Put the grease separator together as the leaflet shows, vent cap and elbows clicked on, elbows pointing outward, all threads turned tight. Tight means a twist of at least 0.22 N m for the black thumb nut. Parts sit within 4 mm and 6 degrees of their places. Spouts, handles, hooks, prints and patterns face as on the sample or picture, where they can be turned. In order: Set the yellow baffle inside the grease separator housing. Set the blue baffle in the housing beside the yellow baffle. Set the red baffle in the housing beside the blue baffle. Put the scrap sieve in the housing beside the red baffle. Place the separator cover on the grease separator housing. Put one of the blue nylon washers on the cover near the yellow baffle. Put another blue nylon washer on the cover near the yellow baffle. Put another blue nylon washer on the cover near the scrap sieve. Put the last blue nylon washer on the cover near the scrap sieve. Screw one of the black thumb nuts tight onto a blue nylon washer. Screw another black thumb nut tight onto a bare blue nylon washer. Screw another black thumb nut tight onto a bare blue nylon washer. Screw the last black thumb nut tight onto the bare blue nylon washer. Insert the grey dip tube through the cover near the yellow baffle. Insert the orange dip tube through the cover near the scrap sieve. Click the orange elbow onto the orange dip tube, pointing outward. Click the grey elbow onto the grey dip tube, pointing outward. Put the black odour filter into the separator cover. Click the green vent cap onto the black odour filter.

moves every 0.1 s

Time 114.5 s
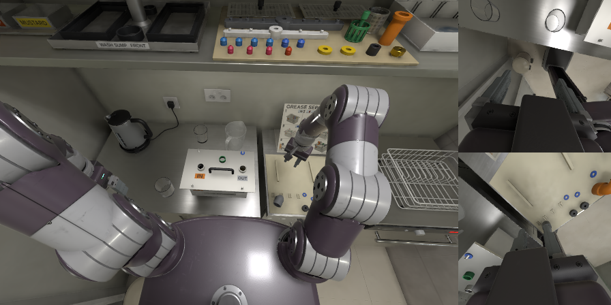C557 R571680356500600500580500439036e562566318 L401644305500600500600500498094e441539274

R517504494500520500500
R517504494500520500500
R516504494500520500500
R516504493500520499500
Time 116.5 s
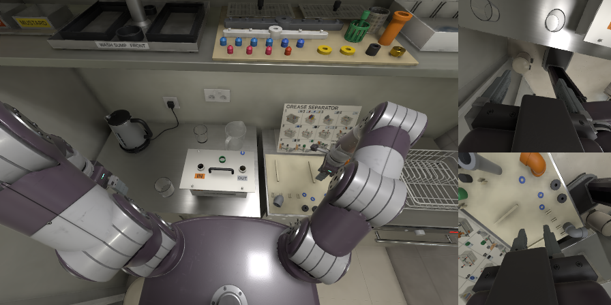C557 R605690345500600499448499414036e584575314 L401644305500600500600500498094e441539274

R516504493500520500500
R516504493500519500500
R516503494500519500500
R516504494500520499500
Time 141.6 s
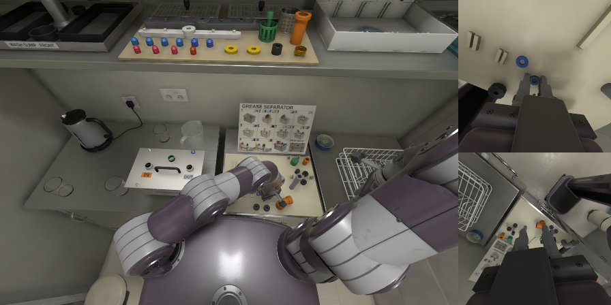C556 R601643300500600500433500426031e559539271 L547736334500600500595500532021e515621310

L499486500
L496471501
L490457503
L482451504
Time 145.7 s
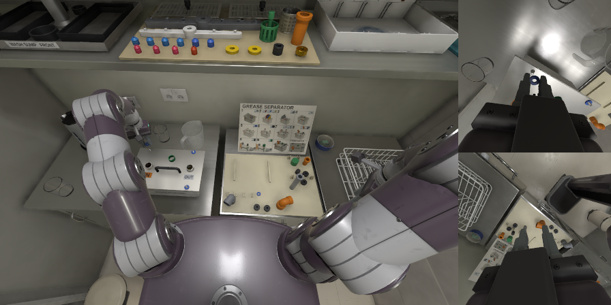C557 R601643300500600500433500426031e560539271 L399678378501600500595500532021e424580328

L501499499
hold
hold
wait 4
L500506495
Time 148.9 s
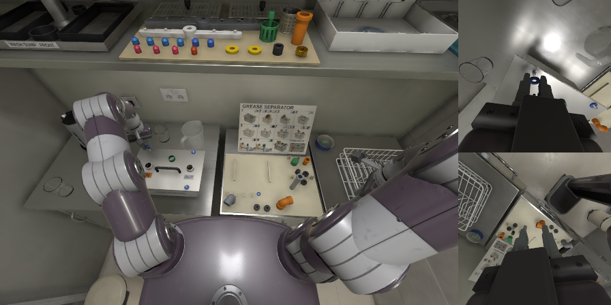C557 R601643300500600500433500426031e560539270 L399682377500600500595500532021e423581328

L500491499
L501484499
L501487499
hold
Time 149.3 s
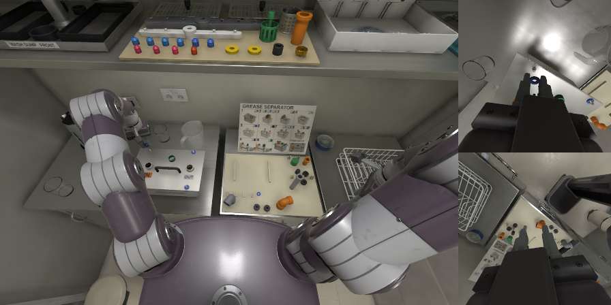C557 R601643300500600500433500426031e559539271 L399678377500600500595500532021e424578328

hold
hold
hold
hold
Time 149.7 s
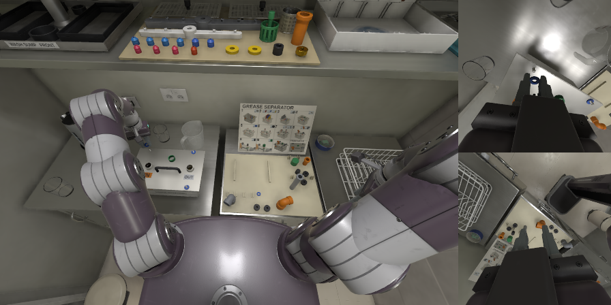C557 R601643300500600500433500426031e560539270 L399678377500600500595500532021e424578327

hold
hold
L505487498
L513476497500499501500
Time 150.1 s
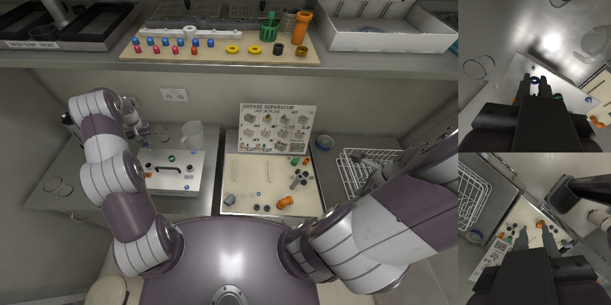C557 R601643300500600500433500426031e560539270 L400675377500600500595500532021e425577327

L529478495500496500500
L546489494500494500500
L555500493500494500500
L557507493499494499500
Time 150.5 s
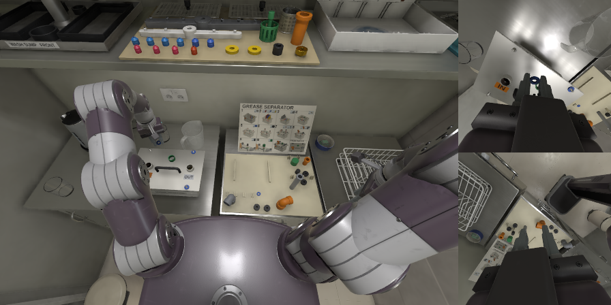C556 R601643300500600500433500426031e559539271 L419672375499600500592501540021e434569325

L556511493499493499500
L556513492500493499500
L557513492500493499500
L557512492500493499500
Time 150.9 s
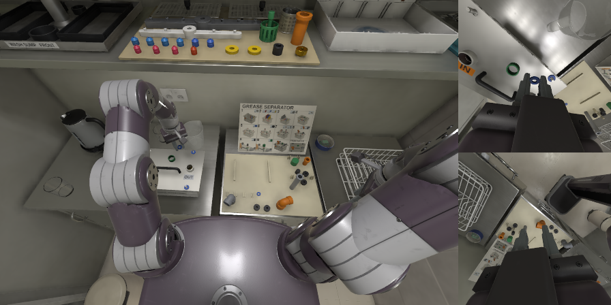C557 R601643300500600500433500426031e559539271 L442677372499600500587501549021e446568326

L557512493500494499500
L557513493500494499500
L556514492500493499500
L556514492500493499500
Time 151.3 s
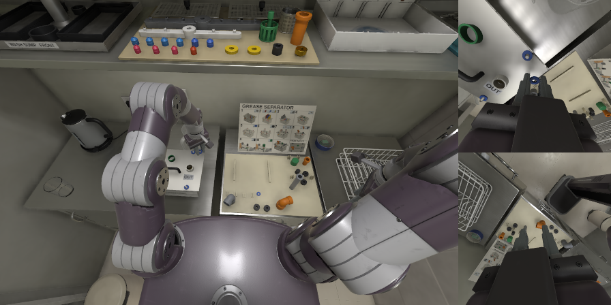C557 R601643300500600500433500426031e559539271 L466683370499600499582501557021e460570327

L555515493500494499500
L555517493500494499500
L556519492498493497500
L556521492496493494500
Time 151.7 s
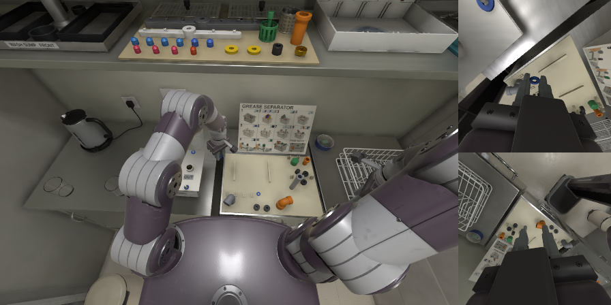C557 R601643300500600500433500426031e559539271 L489690368501600497576501565021e474577328

L555524491493494491500
L553526492492494490500
L551529492491494490500
L548534492492495490500
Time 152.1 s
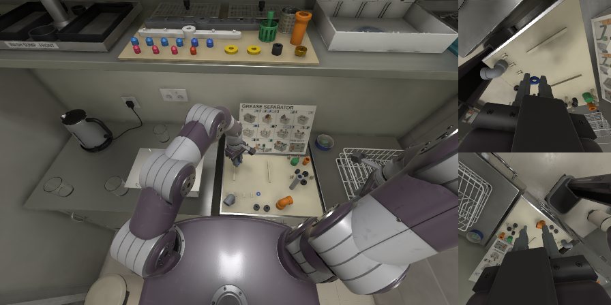C557 R601643300500600500433500426031e559539271 L511702365513598486571501571021e484590331

L544539493493495490500
L538543494493495492500
L529548495494497493500
L521550496497498495500
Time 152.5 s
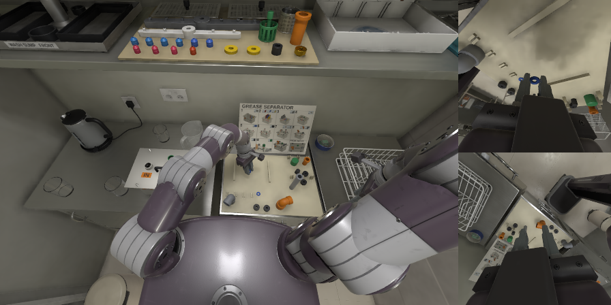C557 R601643300500600500433500426031e559539270 L525720363523595477567502574021e489612333

L512545497499498497500
L504535499500499498500
L500519499
L499507499
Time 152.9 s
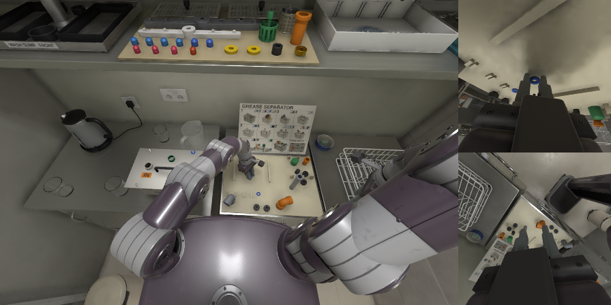C557 R601643300500600500433500426031e559539270 L528732362525594477566501575021e490629332

hold
hold
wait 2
L498499499
L497499499
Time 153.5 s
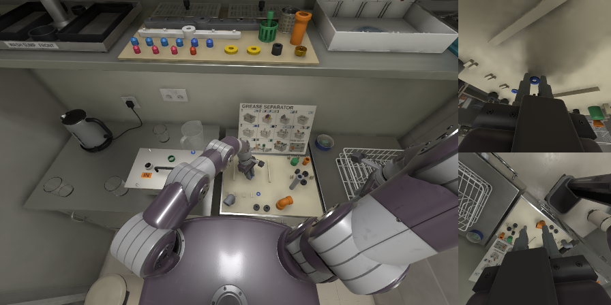C557 R601643300500600500433500426031e559539270 L528733362525594477566501575021e490629332

hold
hold
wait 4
L499504499
L499509498
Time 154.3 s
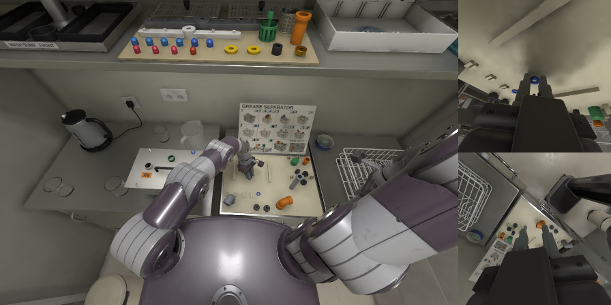C557 R601643300500600500433500426031e559539271 L527733363525594477566501575021e490630332

L499510498
L499507499
hold
L499505498
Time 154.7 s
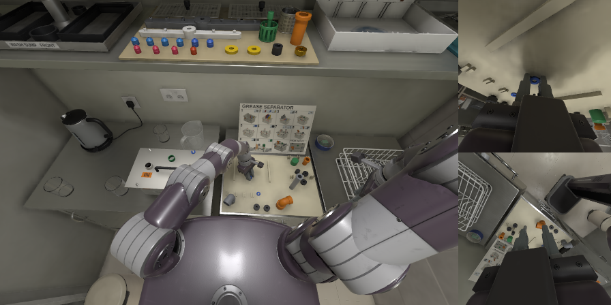C556 R601643300500600500433500426031e559539271 L528735363525594477566500575021e490633332

hold
hold
L499505498500500500514
hold
hold
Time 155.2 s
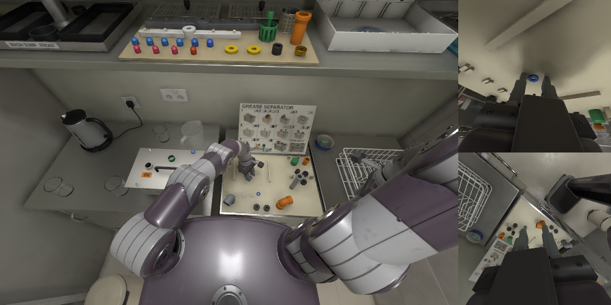C556 R601643300500600500433500426031e559539271 L528735363525594478566500575034e490633332

hold
hold
hold
hold
L498491496500499500503
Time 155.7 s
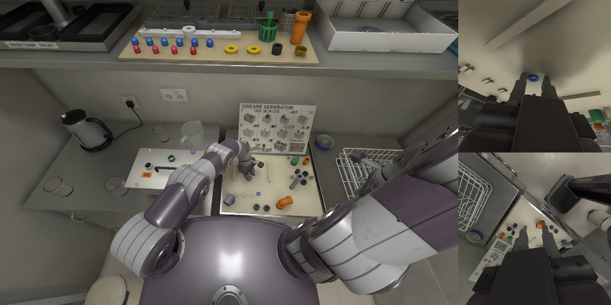C556 R601643300500600500433500426031e559539271 L528735363525594478566501575035e490633332

L498478495501498502503
L500466495504496505500
L501466491506494510500
L502470489508492513500
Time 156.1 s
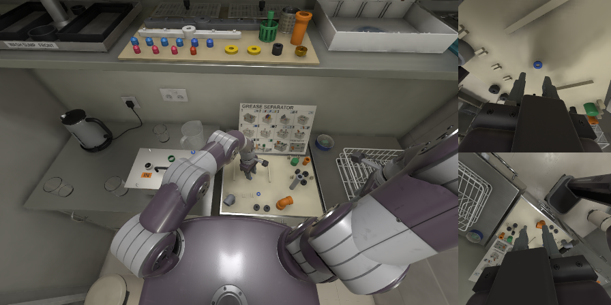C557 R601643300500600500433500426031e559539270 L528723360517597485560502580037e494616331

L502478488509490514500
L502485489510490513500
L503488489509490511500
L505488484505487507500
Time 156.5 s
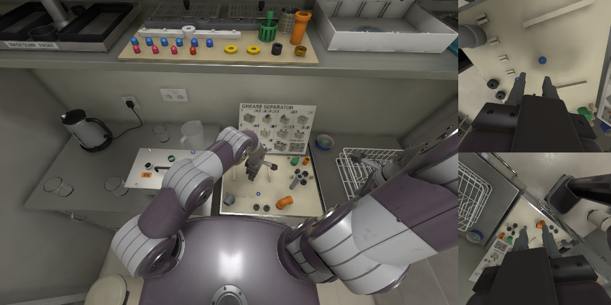C557 R601643300500600500433500426031e559539271 L529717356501600499547500588037e501605324

L507487479502484503500
L509487476500482501500
L511488475500481500500
L510492474500480500500
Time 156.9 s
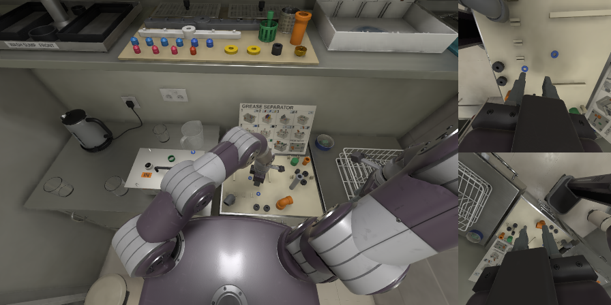C556 R601643300500600500433500426031e559539271 L534712346500600501523500597037e506598318

L510498475499481500500
L508509481499485500500
L505520486500489500500
L502527492
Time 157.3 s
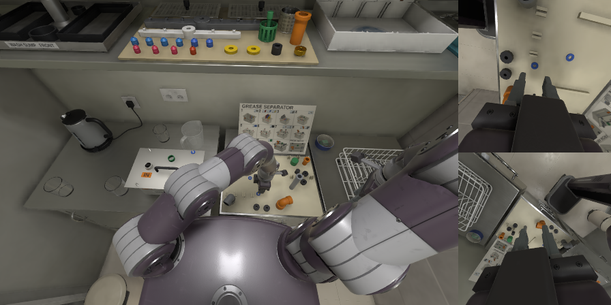C556 R601643300500600500433500426031e559539271 L537716340499600500504500600037e509600314

L500527497500498499500
L499517499
hold
hold
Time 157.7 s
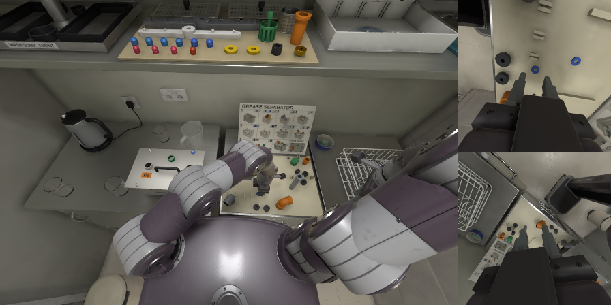C557 R601643300500600500433500426031e559539271 L537724339500600500502500600037e510607314

L499499499
hold
hold
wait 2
L499508500
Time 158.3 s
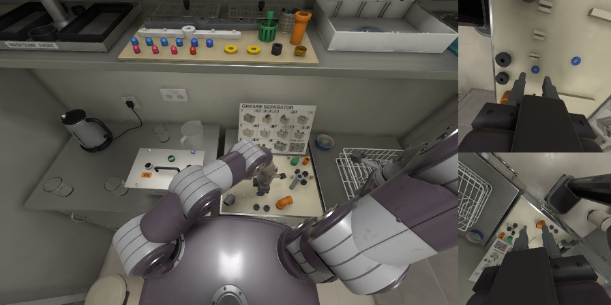C556 R601643300500600500433500426031e559539271 L537724339500600500502500600037e510607315

L499518501
L498522500
L499521500
L499519500
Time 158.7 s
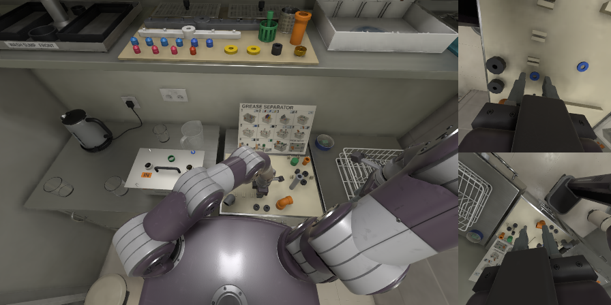C557 R601643300500600500433500426031e559539271 L537732340500600500502500600037e510615315

L499516500
L499509499
hold
hold
hold
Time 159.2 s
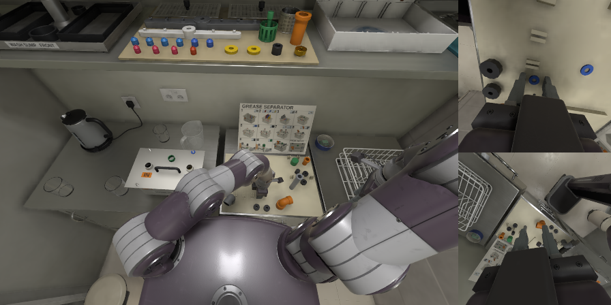C556 R601643300500600500433500426031e559539271 L537736340500600500502500600037e511619315

hold
L499501499500500500463
hold
L499500498
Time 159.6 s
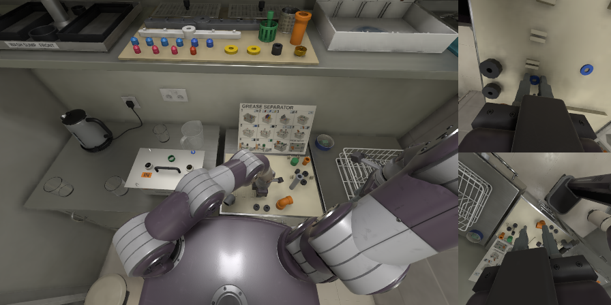C556 R601643300500600500433500426031e559539271 L537736340500600500502500600021e511619315

hold
hold
hold
L497486499
L495471500
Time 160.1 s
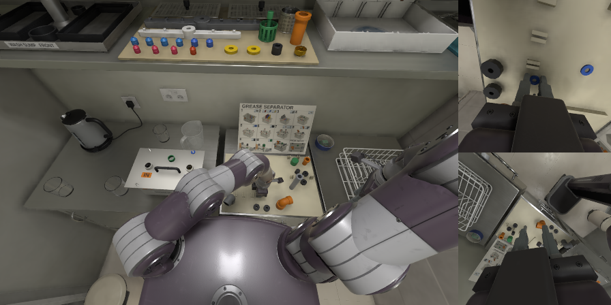C557 R601643300500600500433500426031e559539271 L537735340500600500502500600021e510617315

L490457502
L482451504
L472450506
L466454508
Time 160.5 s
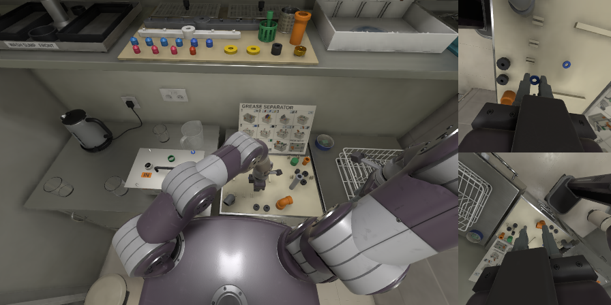C556 R600643300500600500433500426031e558539271 L530716342501600500502500600021e506598317

Re501501500 L460459511e476456509
L456463512
L453467512
L451471512
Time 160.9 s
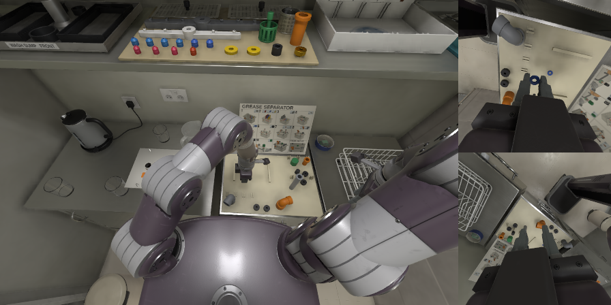C557 R601644300500600500433500426031e559539271 L514701346501600500502500600021e494582320

L449474513
L448477513
L447479514
L446480514
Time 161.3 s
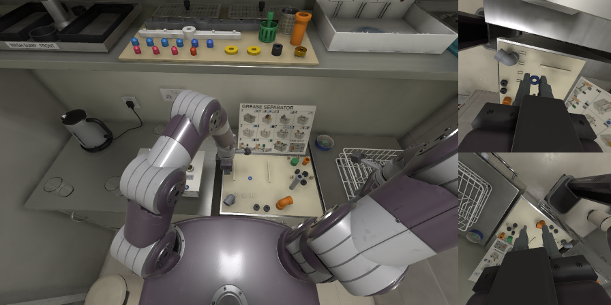C556 R601644300500600500433500426031e559540271 L496692351501600500502500600021e479572322

L445482514
L445484514
L445485514
L445485514
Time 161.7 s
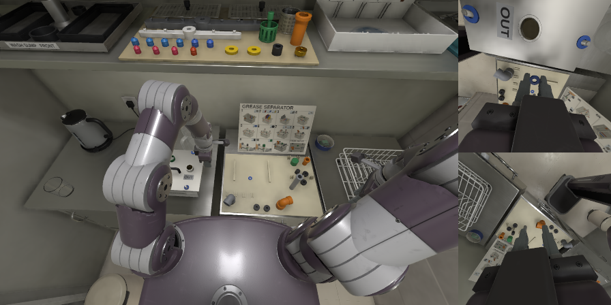C557 R601644300500600500433500426031e559540271 L471685358501600500502500600021e464567324

L444485514
L445485514
L445485514
L445485514
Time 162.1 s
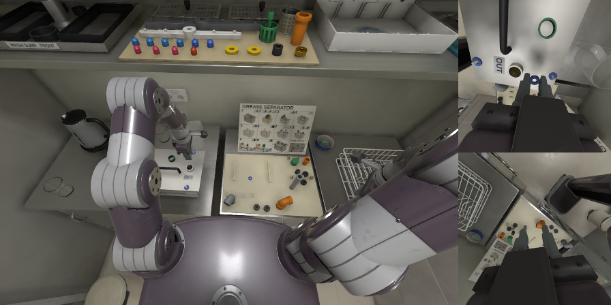C557 R601644300500600500433500426031e559540271 L449679364501600499502500600021e451565324

L445485514501500501500
L445485514
L445486514
L445485514
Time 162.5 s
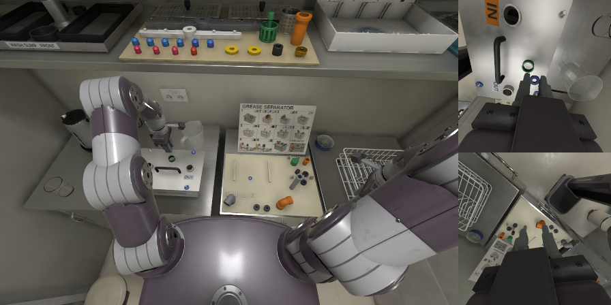C557 R601644300500600500433500426031e559540271 L429674369501600500502500600021e438565323

L445487514
L446491514
L451502512
L459513510
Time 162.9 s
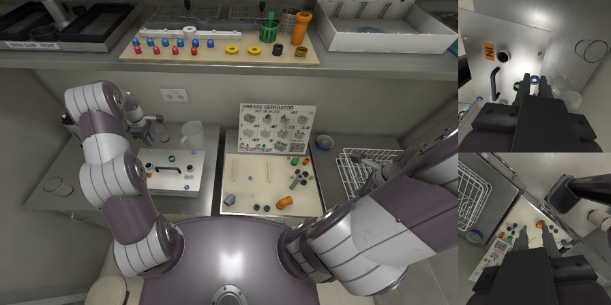C557 R601643300500600500433500426031e560539271 L405671376501600500502500600021e427571325

L475522506
L490524502
L498516499
hold
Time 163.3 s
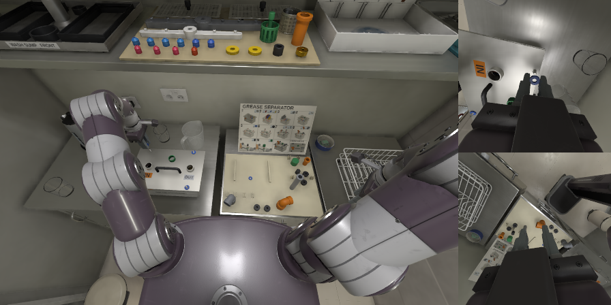C557 R601643300500600500433500426031e560539270 L398679377500600500502500600021e423579328

hold
hold
hold
hold
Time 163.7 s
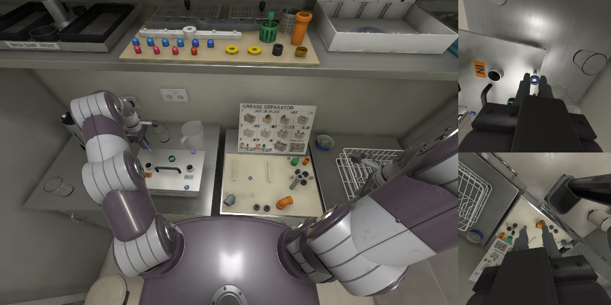C557 R601643300500600500433500426031e559539271 L398680377500600500502500600021e423579328

hold
L501499499
hold
L501499499
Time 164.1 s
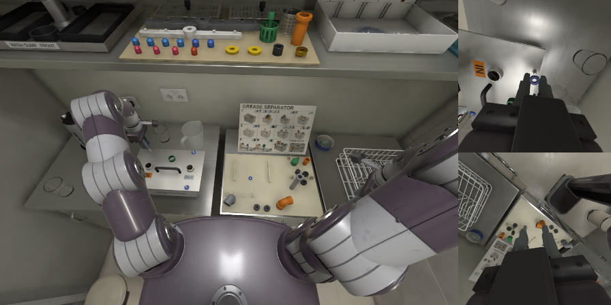C557 R601643300500600500433500426031e559539271 L398680377500600500502500600021e423579328

hold
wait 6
L501499498
hold
hold
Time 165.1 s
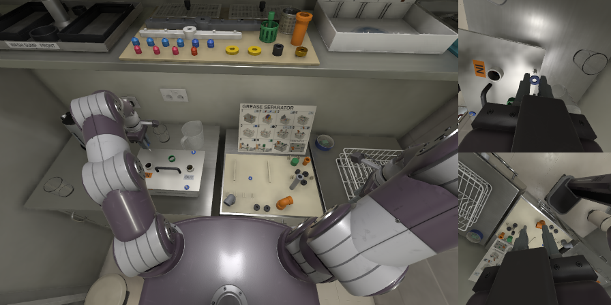C557 R601643300500600500433500426031e560539271 L399680377500600500502500600021e423579328

hold
Re497505498 L500506499
L500514499
L500515499
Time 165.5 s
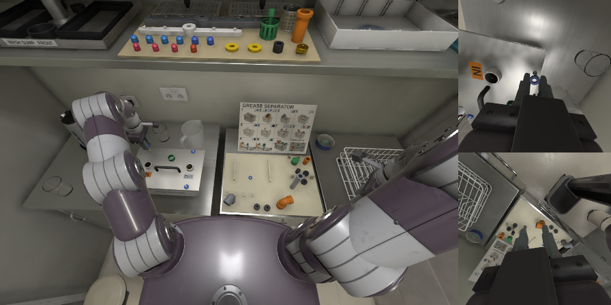C557 R601642300500600500433500426031e559539270 L399682377500600500502500600021e423580329

L500511500
L500509499
L500506499
L500503499
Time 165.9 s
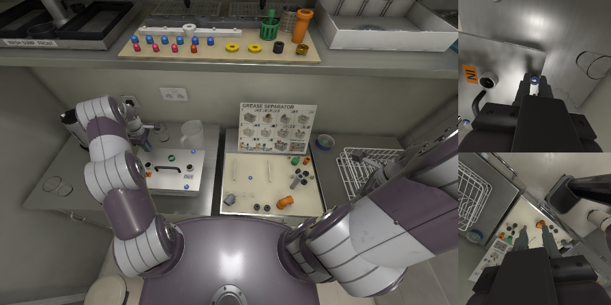C557 R601642300500600500433500426031e559539270 L399686377500600500502500600021e422583330

hold
hold
hold
L501505499
L501510498
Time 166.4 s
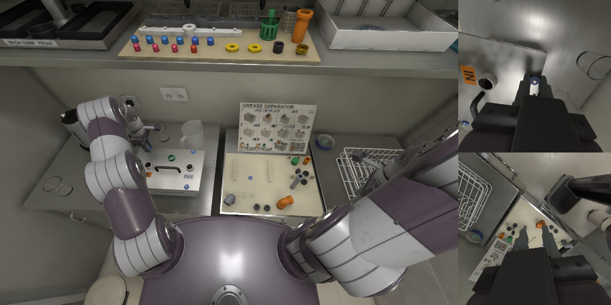C557 R601642300500600500433500426031e559539270 L399688377500600500502500600021e422584330

L500508498
hold
hold
L500500499500500500511
hold
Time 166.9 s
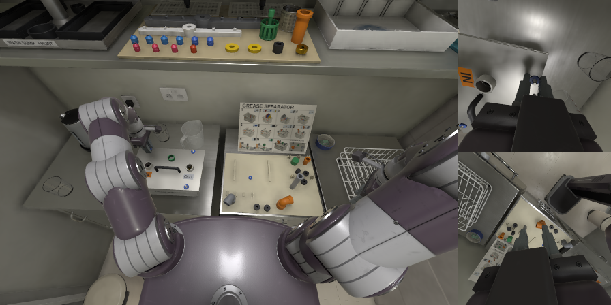C557 R601642300500600500433500426031e559539270 L398689377500600500502500600023e422585331

hold
hold
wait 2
L501487498500500500505
L503472498
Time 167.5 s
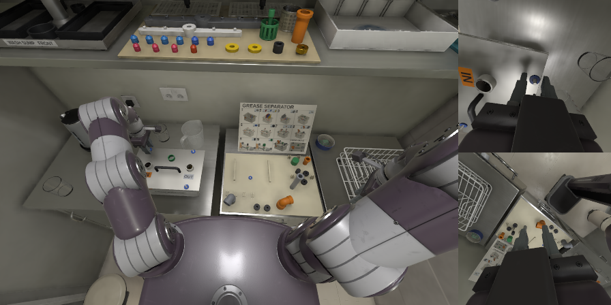C557 R601642300500600500433500426031e559539270 L399687377500600500502500600037e422584330

L512459498
L523456496
L536463494
L546474493
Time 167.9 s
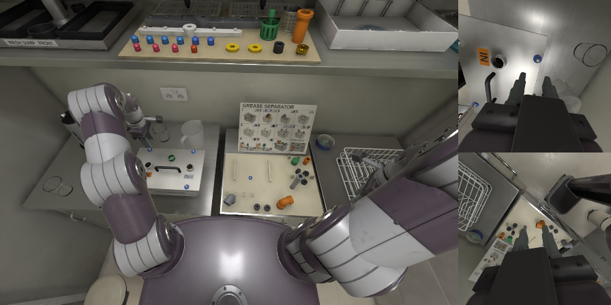C557 R601642300500600500433500426031e559539270 L405673377499600500502500600037e429571325

L553487493
L555497493
L555505492
L554509492
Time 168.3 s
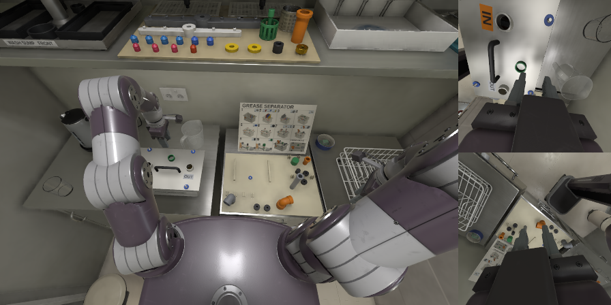C557 R601642300500600500433500426031e558539270 L429669374499600500502500600037e441565324

L554513492
L554516492
L554517492
L553518492
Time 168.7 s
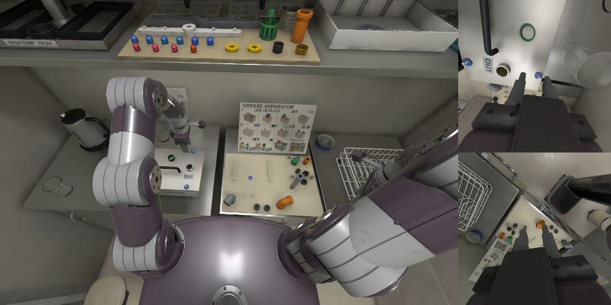C557 R601642300500600500433500426031e558539270 L451675371499600500502500600037e453566325

L551520492
L551521492
L552521493
L552521493
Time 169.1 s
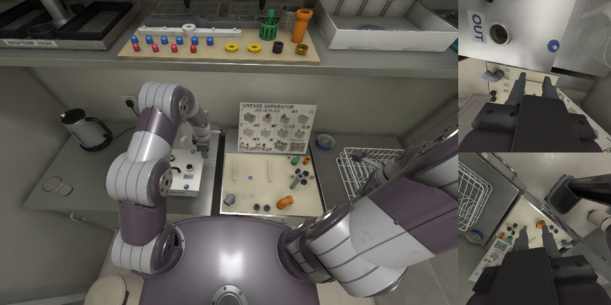C557 R601642300500600500433500426031e558539270 L473684369499600500502500600037e466571327

L551521493
L551521492
L551521492
L551521493
